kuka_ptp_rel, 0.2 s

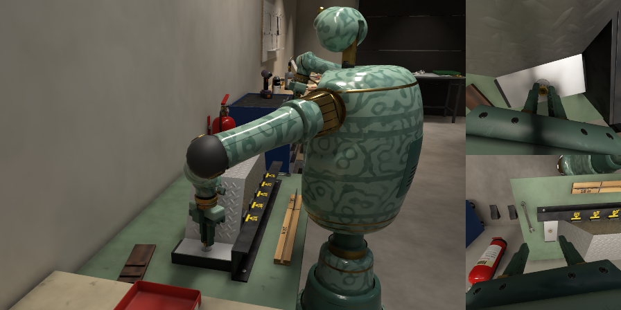R joints 79 84 -57 117 133 -112 41, 402 -393 361, 21 13 -97, -50 87 1, 60. L joints 75 70 -107 119 84 -74 157, 335 331 74, 1 0 -100, -99 16 -1, 18. Torso joints 379. Base. Camera -282 1109 667, 53 -79 -31, -83 -56 0

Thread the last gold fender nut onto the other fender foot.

L: PTP_REL {A1 -0.08, A2 -0.10, A3 0.02, A4 -0.23, A5 -0.01, A6 0.12, A7 -0.14}
L: GRIP(0.1)
